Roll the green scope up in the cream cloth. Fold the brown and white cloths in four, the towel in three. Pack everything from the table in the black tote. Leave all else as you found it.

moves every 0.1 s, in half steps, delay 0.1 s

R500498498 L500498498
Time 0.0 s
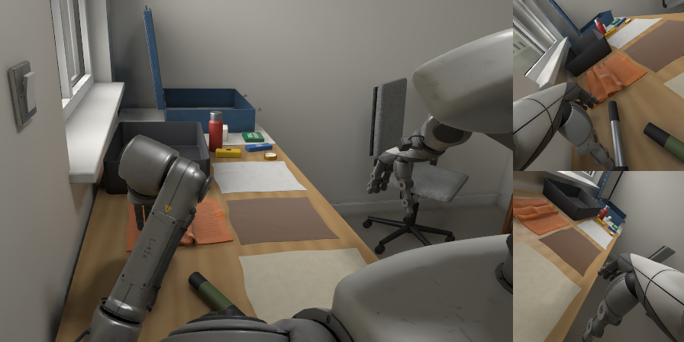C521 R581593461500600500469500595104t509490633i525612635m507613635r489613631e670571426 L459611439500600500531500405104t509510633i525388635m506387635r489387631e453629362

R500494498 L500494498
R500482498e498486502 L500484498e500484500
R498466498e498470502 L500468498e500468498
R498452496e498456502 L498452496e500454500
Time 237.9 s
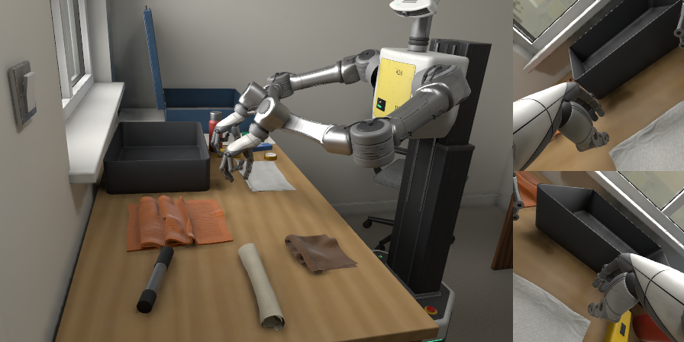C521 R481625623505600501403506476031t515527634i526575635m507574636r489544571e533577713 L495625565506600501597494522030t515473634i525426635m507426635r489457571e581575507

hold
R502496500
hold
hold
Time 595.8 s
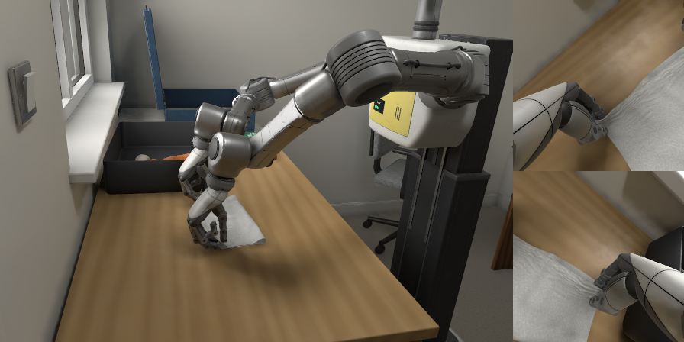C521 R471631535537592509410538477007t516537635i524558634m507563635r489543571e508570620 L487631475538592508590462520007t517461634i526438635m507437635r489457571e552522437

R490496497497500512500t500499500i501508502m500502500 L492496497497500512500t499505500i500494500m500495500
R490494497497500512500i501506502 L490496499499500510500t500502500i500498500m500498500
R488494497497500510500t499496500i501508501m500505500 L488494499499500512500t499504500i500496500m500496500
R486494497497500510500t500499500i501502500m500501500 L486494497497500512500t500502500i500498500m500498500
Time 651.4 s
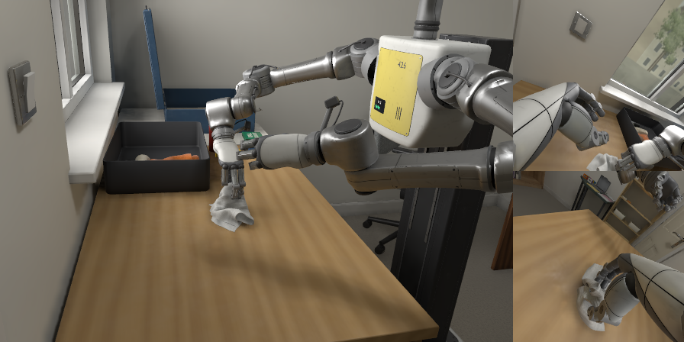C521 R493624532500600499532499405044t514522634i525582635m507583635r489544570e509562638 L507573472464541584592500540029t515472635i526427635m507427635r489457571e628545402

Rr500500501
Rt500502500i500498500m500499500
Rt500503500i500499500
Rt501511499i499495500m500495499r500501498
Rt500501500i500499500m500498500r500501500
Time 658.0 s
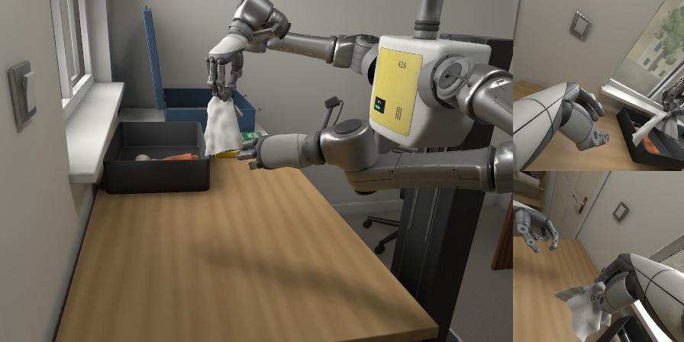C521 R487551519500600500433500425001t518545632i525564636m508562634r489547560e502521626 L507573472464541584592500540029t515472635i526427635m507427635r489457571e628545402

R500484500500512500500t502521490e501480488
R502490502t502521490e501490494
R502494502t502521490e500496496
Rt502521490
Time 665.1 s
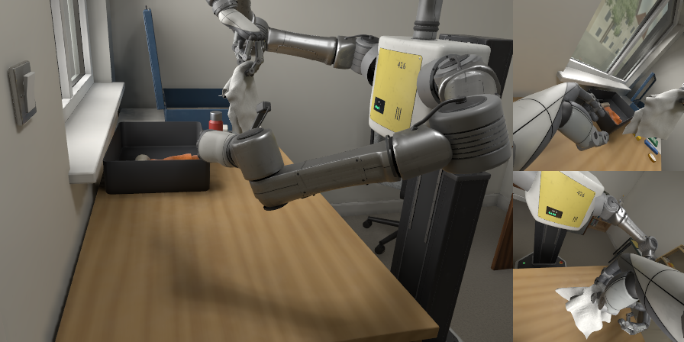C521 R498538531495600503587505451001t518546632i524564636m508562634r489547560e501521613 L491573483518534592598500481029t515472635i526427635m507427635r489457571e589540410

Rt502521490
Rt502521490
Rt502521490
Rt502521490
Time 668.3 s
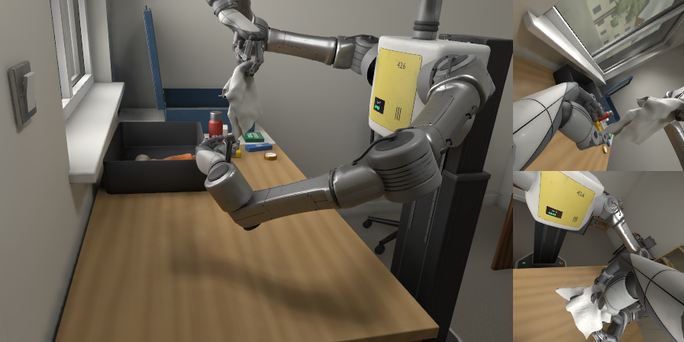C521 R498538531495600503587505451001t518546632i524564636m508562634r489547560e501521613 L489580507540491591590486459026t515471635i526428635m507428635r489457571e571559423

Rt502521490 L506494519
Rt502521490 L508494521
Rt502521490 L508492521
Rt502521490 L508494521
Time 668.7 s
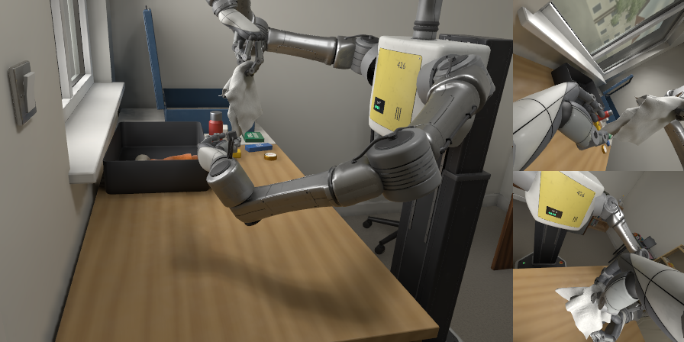C521 R498538531495600503587505451001t518546632i524564636m508562634r489547560e501521613 L490579510540492591590486459026t515471635i526429635m507429635r489457571e571559423

Rt502521490 L510494521
Rt502521490 L510496521
Rt502521490 L510494519
Rt502521490 L508496519
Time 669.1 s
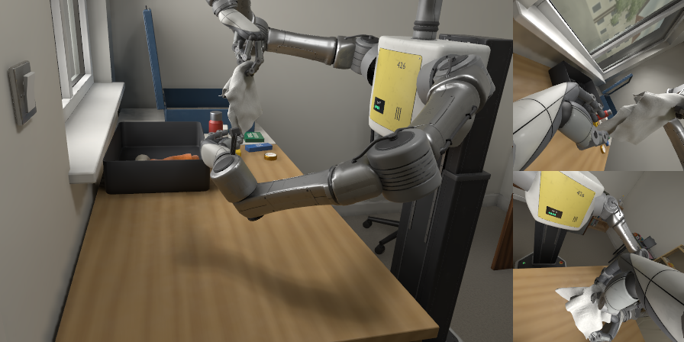C521 R498538531495600502587505451001t518546632i524564636m508562634r489547560e501521613 L492578514540492591590486459026t515471635i526429635m507429635r489457571e571559423

Rt502521490 L507496515
Rt502521490 L507496513
Rt502521490
Rt502521490 L504498504
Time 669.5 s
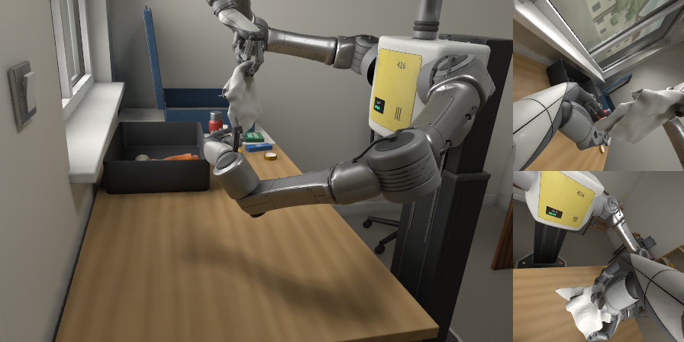C521 R498538531495600502587505451001t518546632i524564636m508562634r489547560e501521613 L493578517540492591590486459026t515471635i526429635m507429635r489457571e572559423

Rt502521490
Rt502521490
Rt502521490
Rt502521490 Lt500497500i500502500m500502500
Rt502521490 Lt501494498m500502499
Rt502521490 Lt500498500i500501500m500501500
Rt502521490 L502498502500498500500t500498500i500503500m500503500
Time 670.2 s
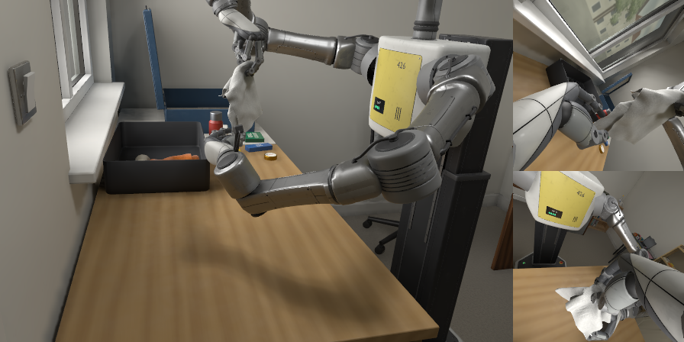C521 R498538531495600502587505451001t518546632i524564636m508562634r489547560e501521613 L493578517540492591590486459020t516466634i526430635m507430635r489457571e572559423

Rt502521490 Lt500496499i499503499m500502499r500500499
Rt502521490 Lt500501500i500501500m500501500r500500501
Rt502521490 Lt500499500i500502500m500502500r500500501
Rt502521490 Lt500493498i500503499m500503499r500500499
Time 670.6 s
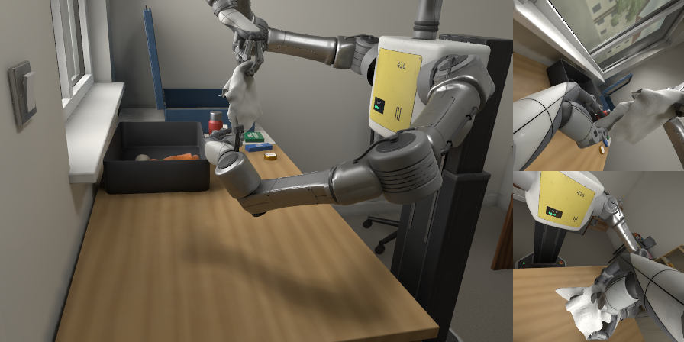C521 R498538531495600502587505451001t518546632i524564636m508562634r489547560e501521613 L493578517540492591590486460017t516466634i526432635m507432635r489457571e572560423

Rt502521490 Lt500501500i500500501m500500501r500500499
Rt502521490 Lt499502501i500499501m500499501
Rt502521490 Lt500493498i499504499m500504499r500500499
Rt502521490 Lt500501501i500502500m500501500r500500501
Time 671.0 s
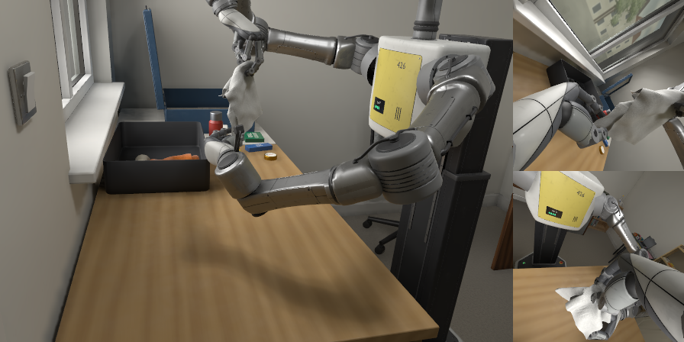C521 R498538531495600502587505451001t518546632i524564636m508562634r489547560e501521613 L493578517540492591590486460015t516465634i526433636m507433635r489457571e572560423

Rt502521490 Lt500500501i500503500m500503500
Rt502521490 Lt500500502i501503501m500503501
Rt502521490 Lt501496500i500505500m500505500
Rt502521490 Lt501495500i500506500m500505500
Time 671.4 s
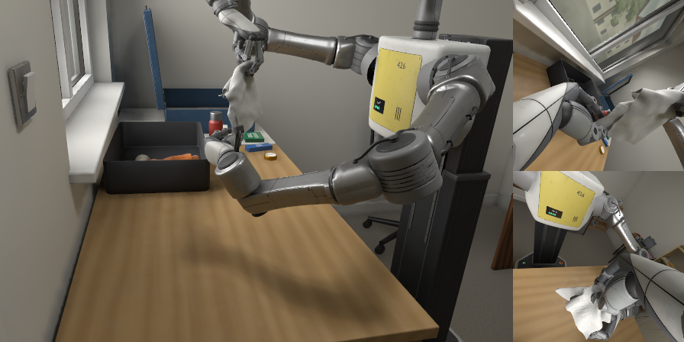C521 R498538531495600502587505451001t518546632i524564636m508562634r489547560e501521613 L493578517540492591590486460008t516462635i526438636m507438635r489457571e572560423

Rt502521490 Lt501495500i500506500m500505500
Rt502521490 Lt501496500i500505500m500505500
Rt502521490 Lt501495500i500507499m500505500
Rt502521490 Lt501493499m500506499
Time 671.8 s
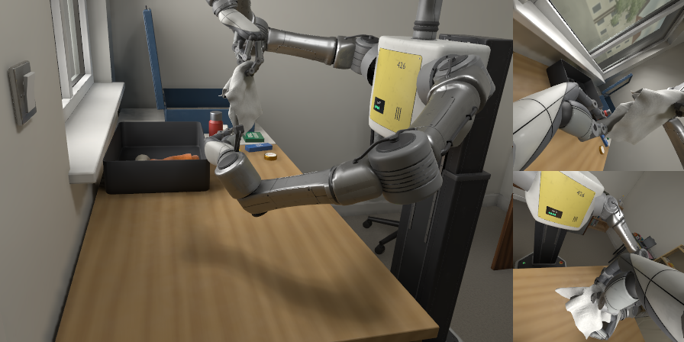C521 R498538531495600502587505451001t518546632i524564636m508562634r489547560e501521613 L493578517540492591590486460000t517459635i526444636m507443636r489457572e572560423

Rt502521490 Lt501491497i498506498m500504498
Rt502521490 Lt503479492i496510496m499510494r500500497
Rt502521490 Lt504469487i495515494m498515492
Rt502521490 Lt504467485i495517493m498516491r500500497
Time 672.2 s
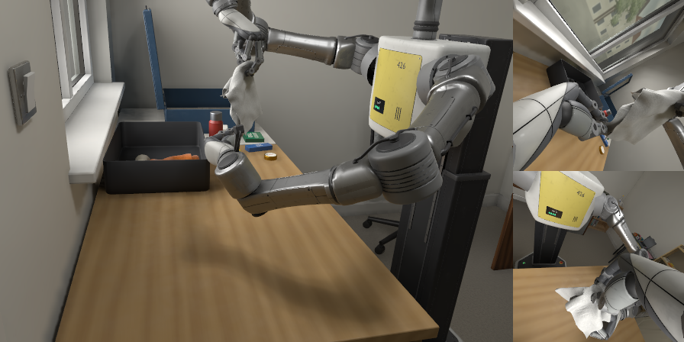C521 R498538531495600502587505451001t518546632i524564636m508562634r489547560e501521613 L493578517540492591590486460000t517458635i526445636m507444636r489457570e572560423

Rt502521490 Lt504468485i494516493r500500497
Rt502521490 Lt504469486r500500497
Rt502521490 Lt504470486i501518492r500500497
Rt502521490 Lt504470486m500508495r500499497
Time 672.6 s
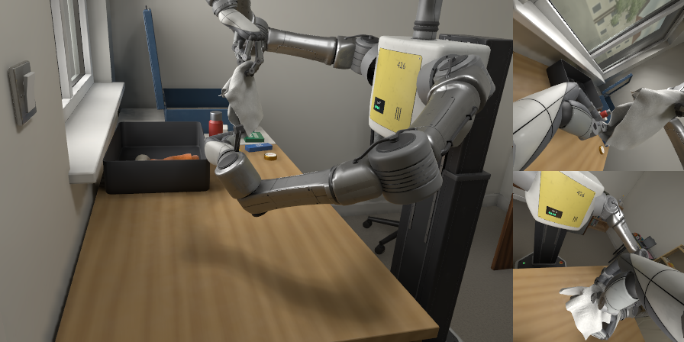C521 R498538531495600503587505451001t518546632i524564636m508562634r489547560e501521613 L493578517540492591590486460000t518455635i519444636m505451633r489457566e572560423

Rt502521490 Lt503471486i499519492r500499497
Rt502521490 Lt503471487i492516493r500499497
Rt502521490 Lt503472487
Rt502521490 Lt503472487r500499498
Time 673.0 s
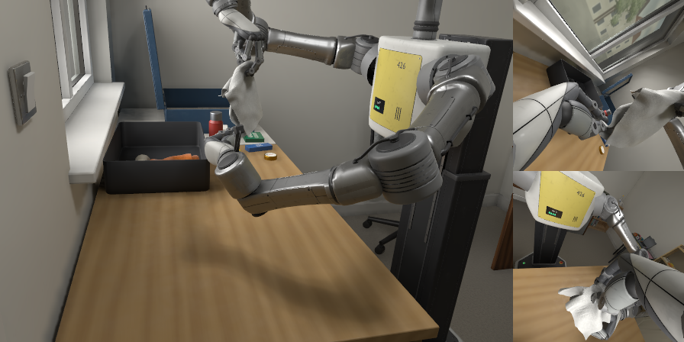C521 R498538531495600502587505451001t518546632i524564636m508562634r489547560e501521613 L493578517540492591590486460000t518454634i527444636m507450633r489455562e572560423

Rt502521490 Lt503472487
Rt502521490 Lt503472487r500498499
Rt502521490 Lt503472487
Rt502521490 Lt503472487
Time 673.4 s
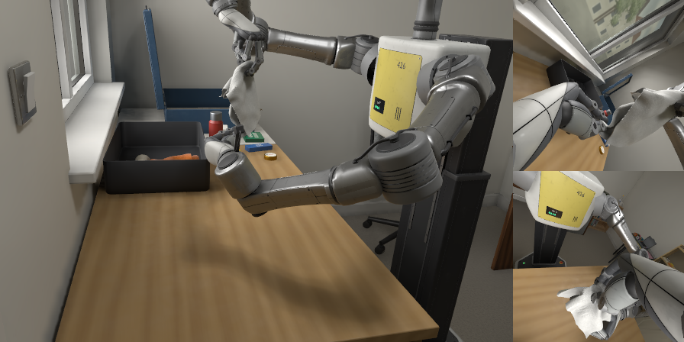C521 R498538531495600502587505451001t518546632i524564636m508562634r489547560e501521613 L493578517540492591590486460000t518454634i527444636m507450633r489454560e572560423

Rt502521490 Lt503472487
Rt502521490 Lt503472487
Rt502521490 Lt503472487
Rt502521490 Lt503472487
R502496502t502521490 L502496502t503472487
R502486502t502521490e500486498 L502488502t503472487e495490506
R502472502t502521490e500472498 L502474500t503472487e495476506
R504458502t502521490e500460498 L504458502t503472487e496462504
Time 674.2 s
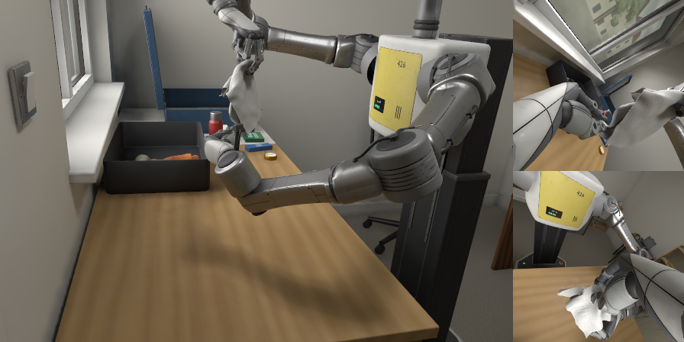C521 R498536531495600502587505451001t518546632i524564636m508562634r489547560e501520613 L493576517540491591590486460000t518454634i527444636m507450633r489453560e572559423

R504450504t502521490e501456494 L504448502500500500500t503472487e496456502
R504444502t502521490e501452494 L502444502t503472487e494452501
R502450502t502521490e501456494 L502450502t503472487e494456503
R502456502t502521490e501460494 L502456502t503472487e496460504
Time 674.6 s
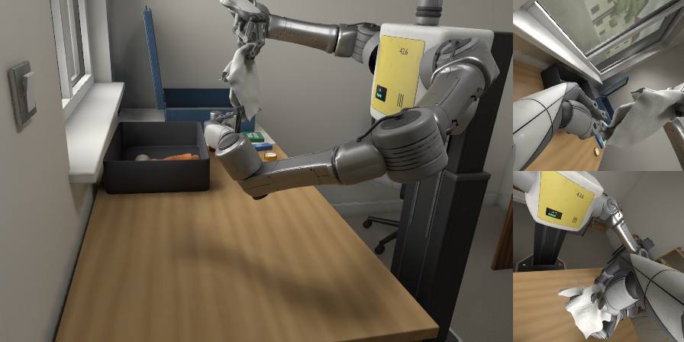C521 R498526531495600502587505451001t518546632i524564636m508562634r489547560e501511613 L493566517540491591590486460000t518454634i527444636m507450633r489453560e572550422

R502460502t502521490e498464496 L502460502t503472487e495462506
R502456502t502521490e498460496 L502456502t503472487e495458506
R504452502t502521490e500456496 L502452502t503472487e495456506
R504452502t502521490e500454496 L502450502t503472487e493454505
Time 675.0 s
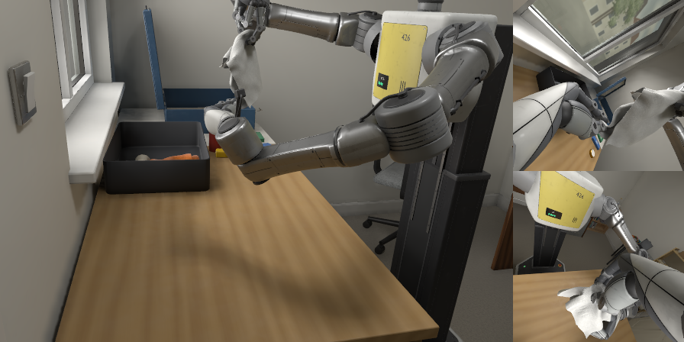C521 R498517531495600502587505451001t518546632i524564636m508562634r489547560e501502613 L493557517540491591590486460000t518454634i527444636m507450633r489453560e572541422

R504452502t502521490e500456496 L504452502t503472487e494456503
R502458504t502521490e500462496 L504460502t503472487e493462505
R502460504t502521490e498464496 L502462502t503472487e495462506
R502464502t502521490e498464498 L502464502t503472487e493464507
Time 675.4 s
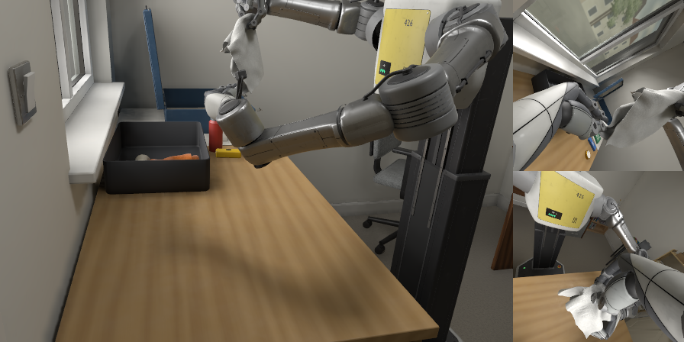C521 R498507531495600503587505451001t518546632i524564636m508562634r489547560e501491613 L493547517540491591590486460000t518454634i527444636m507450633r489453560e572530422

R502474502t502521490e498472498 L502472502t503472487e493472507
Rt502521490 Lt503472487
Rt502521490 Lt503472487
R502498502t502521490 Lt503472487
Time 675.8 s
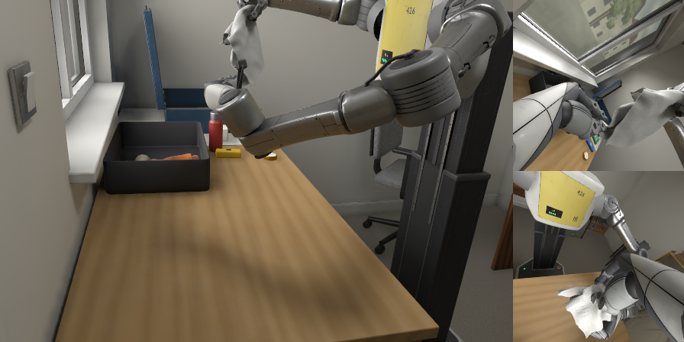C521 R498504531495600502587505451001t518546632i524564636m508562634r489547560e501487614 L493544517540491591590486460000t518454634i527444636m507450633r489453560e572526423

Rt502521490 Lt503472487
Rt502521490 Lt503472487
Rt502521490 Lt503472487
Rt502521491m498489495 Lt503472487
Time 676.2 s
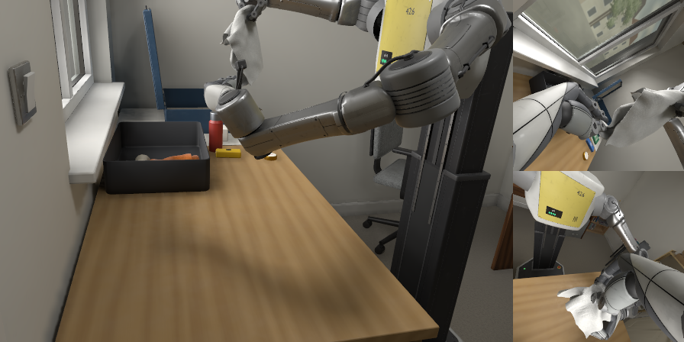C521 R498504531495600503587505451001t518546632i524564636m508562634r489547560e501487614 L493544517540491591590486460000t518454634i527444636m507450633r489453560e572526423

Rt501514495i499488496m499492497r500499503 Lt503472487
Rt499501499i500495498m500498499r500499505 Lt503472487
Rt498492502i501500500m500503501r500497509 Lt503472487
Rt498490502i501501500r500497508 Lt503472487
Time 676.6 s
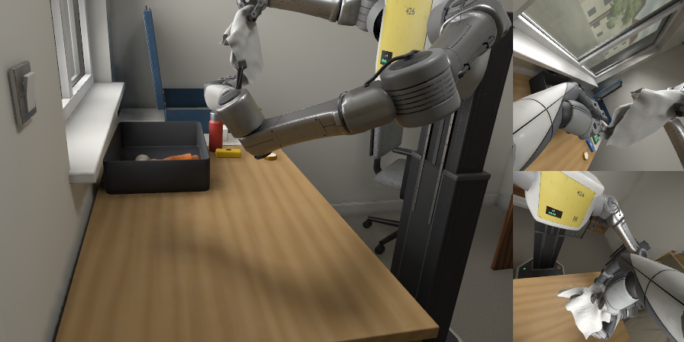C521 R498504531495600502587505451002t518544632i525563635m507562635r489545564e501487614 L493544517540491591590486460000t518454634i527444636m507450633r489453560e572526423

Rt498491502i501502500m500503500r500499505 Lt503472487
Rt499496501r500500502 Lt503472487
Rt499496500i500504500m500504500 Lt503472487
Lt503472487
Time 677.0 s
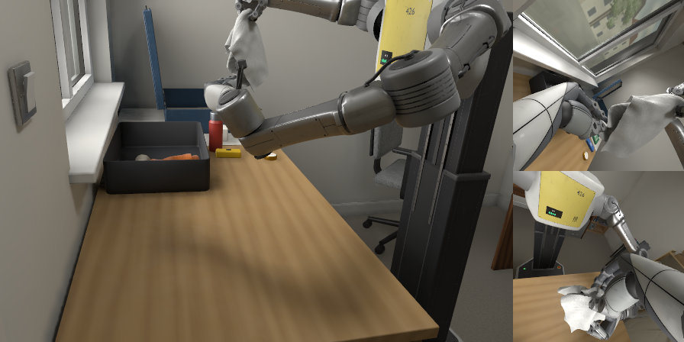C521 R498504531495600502587505451015t516534635i526565635m507565635r489543571e501487614 L493544517540491591590486460000t518454634i527444636m507450633r489453560e572526423

Lt503472487
Lt503472487
Lt503472487
Ri500501500m500501500 Lt503472487
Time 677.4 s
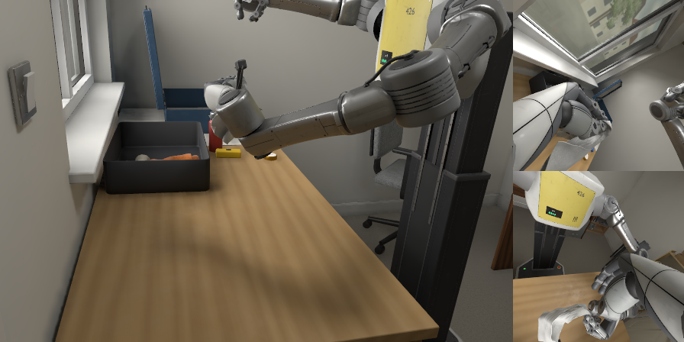C521 R498504531495600502587505451020t515532634i526568636m507569635r489543571e501487614 L493544517540491591590486460000t518454634i527444636m507450633r489453560e572526423

Rt499496500i500505500m500505500 Lt503472487
Lt503472487
Ri500503500 Lt503472487
Lt503472487
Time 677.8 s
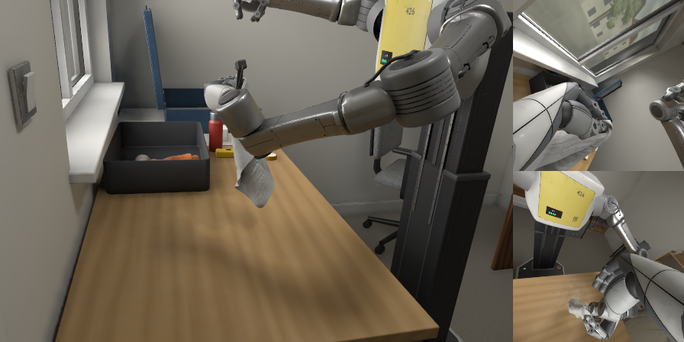C521 R498504531495600502587505451028t515529634i526573636m507573636r489543571e501487614 L493544517540491591590486460000t518454634i527444636m507450633r489453560e572526423

Lt503472487
Ri500501500 Lt503472487
Rt500497500i500503500m500503500 Lt503472487
Lt503472487
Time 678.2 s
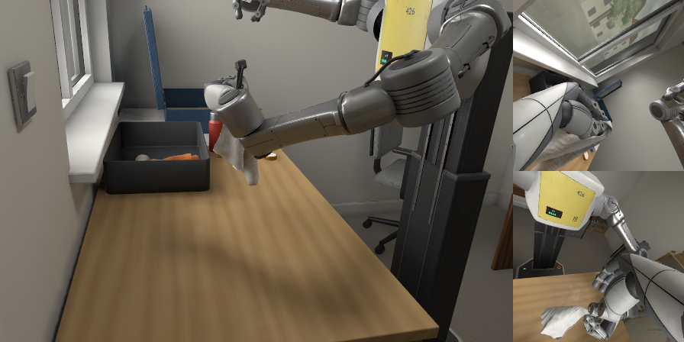C521 R498504531495600502587505451030t515528634i526574636m507574636r489543571e501487614 L493544517540491591590486460000t518454634i527444636m507450633r489453560e572526423

Lt503472487
Lt503472487
Lt503472487
Rt500499500i500501500 Lt503472487
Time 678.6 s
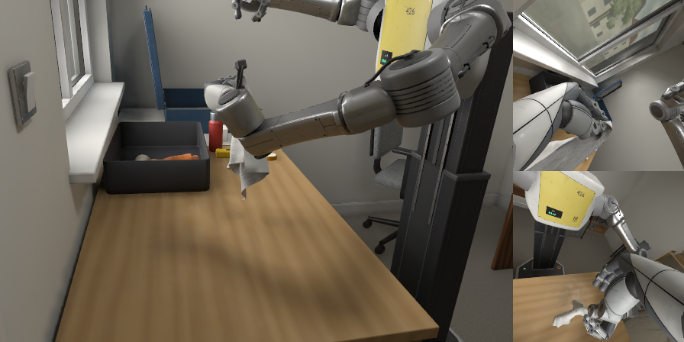C521 R498504531495600502587505451035t514525634i526576636m507576636r489543571e501487614 L493544517540491591590486460000t518454634i527444636m507450633r489453560e572526423

Rt500498500i500502500m500501500 Lt503472487
Lt503472487
Lt503472487
Lt503472487
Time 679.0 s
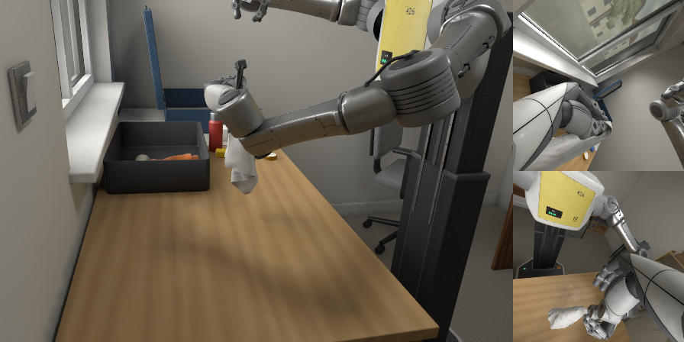C521 R498504531495600502587505451038t514524634i526578636m507577636r489543571e501487614 L493544517540491591590486460000t518454634i527444636m507450633r489453560e572526423

Lt503472487
Lt503472487
Lt503472487
Lt503472487
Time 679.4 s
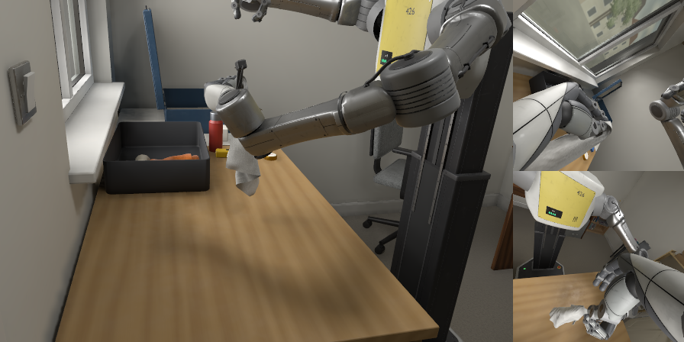C521 R498504531495600502587505451038t514524634i526578636m507577636r489543571e501487614 L493544517540491591590486460000t518454634i527444636m507450633r489453560e572526423

Lt503472487
Lt503472487
Lt503472487
R504500504 Lt503472487
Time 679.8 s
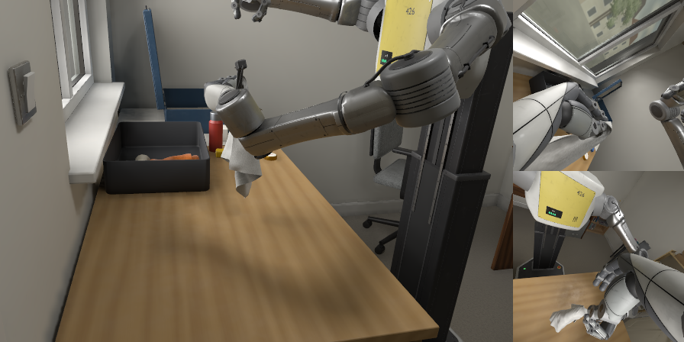C521 R498504531495600502587505451038t514524634i526578636m507577636r489543571e501487614 L493544517540491591590486460000t518454634i527444636m507450633r489453560e572526423

Lt503472487
Lt503472487
Lt503472487
Lt503472487
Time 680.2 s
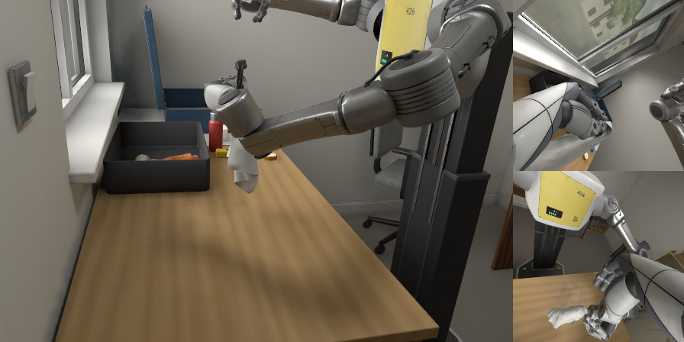C521 R498504531495600502587505451038t514524634i526578636m507577636r489543571e501487614 L493544517540491591590486460000t518454634i527444636m507450633r489453560e572526423

Lt503472487
R504496504500502500500t500501500i500499500 Lt503472487
R503484510500504500500 Lt503472487
R502470516500506500500t500499500i500501500m500501500 Lt503472487
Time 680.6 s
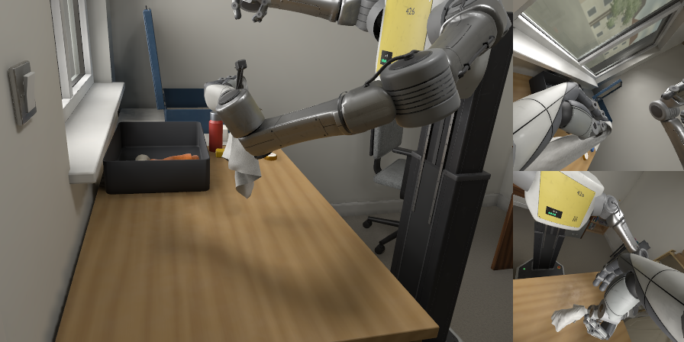C521 R499504531495600503587505450037t514524634i526577636m507577636r489543571e501487614 L493544517540491591590486460000t518454634i527444636m507450633r489453560e572526423

R504456524500510500500t500499500i500501500 Lt503472487
R505452533500514500500 Lt503472487
R502464542500520500500t500499500 Lt503472487
R499482548500528498500 Lt503472487
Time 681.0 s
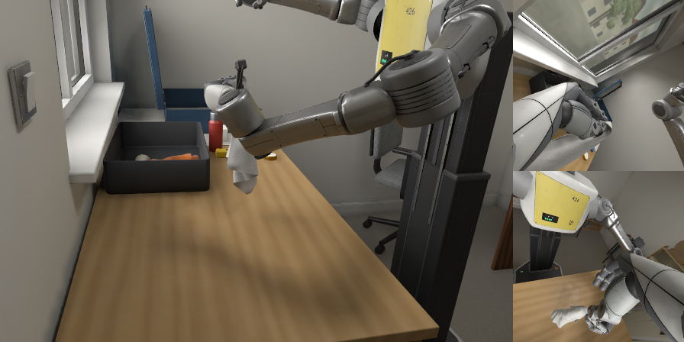C521 R499495536496600503582505443039t514523634i526578636m507578636r489543571e502483618 L493544517540491591590486460000t518454634i527444636m507450633r489453560e572526423

R497498550500532496500 Lt503472487
R497506550502532496500 Lt503472487
R497512546503532494500 Lt503472487
R498512542503532494500 Lt503472487
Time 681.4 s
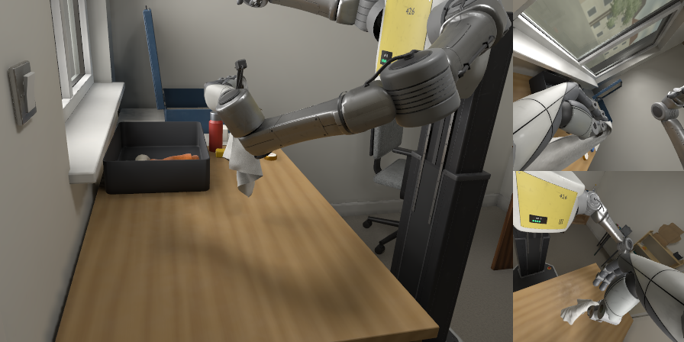C521 R498495546499600505568505427039t514523634i526578636m507578636r489543571e504483631 L493544517540491591590486460000t518454634i527444636m507450633r489453560e572526423

R496514540501532492500e515508556 Lt503472487
R496516538501532492500e517504554 Lt503472487
R496518538501532492500 Lt503472487
R496518536503532492500 Lt503472487
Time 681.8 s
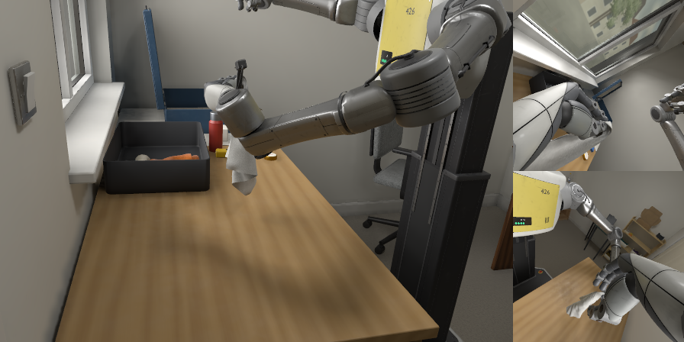C521 R497499554505600506549502413039t514523634i526578636m507578636r489543571e507484643 L493544517540491591590486460000t518454634i527444636m507450633r489453560e572526423

R497518532503532490500 Lt503472487
R497522528501532490500 Lt503472487
R497522526501532490500 Lt503472487
R498522524501532490500 Lt503472487
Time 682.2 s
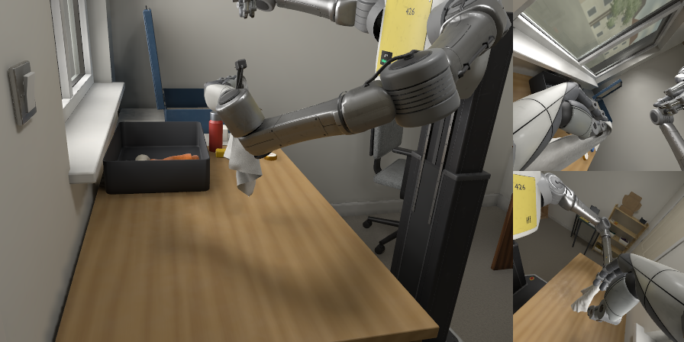C521 R496503560513599505528501404039t514523634i526578636m507578636r489543571e511486653 L493544517540491591590486460000t518454634i527444636m507450633r489453560e572526423

R498522520501532490500 Lt503472487
R498522516499532490500 Lt503472487
R499522510499530490500 Lt503472487
R499524506499530490500 Lt503472487
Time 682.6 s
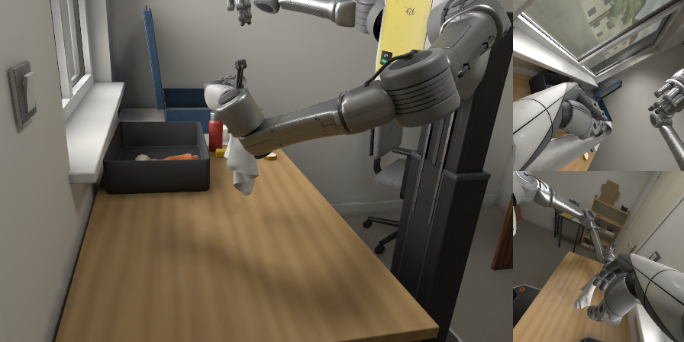C521 R495508564522598501505500400039t514523634i526578636m507578636r489543571e515488662 L493544517540491591590486460000t518454634i527444636m507450633r489453560e572526423

R500524504499530490500 Lt503472487
R500526502497532490500t500501500 Lt503472487
R500524502495532487500 Lt503472487
R500526502495530487500i500499500m500499500 Lt503472487
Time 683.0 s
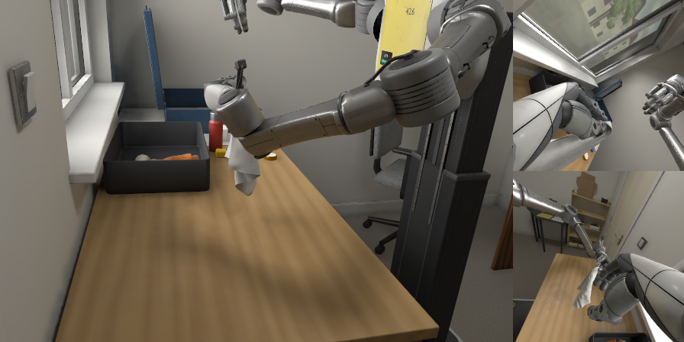C521 R495513564529596494483499401039t514523634i526578636m507578636r489543571e519490667 L493544517540491591590486460000t518454634i527444636m507450633r489453560e572526423

R498528500493530487500 Lt503472487
R496530500493530487500e516510522 Lt503472487
R496530500491530487500e516506520 Lt503472487
R498528498491528487500t500501500e514510518 Lt503472487
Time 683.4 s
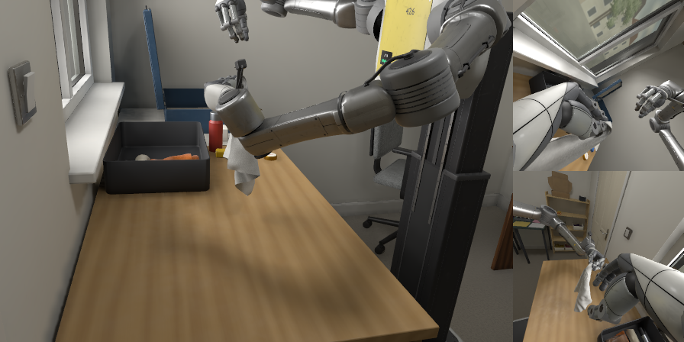C521 R494519564536592483462498408038t514524634i526577636m507577636r489543571e522492672 L493544517540491591590486460000t518454634i527444636m507450633r489453560e572526423

R498530496491528487500 Lt503472487
R496530496489528487500i500499500m500499500 Lt503472487
R497532494489528487500 Lt503472487
R497532494489528487500t500501500 Lt503472487
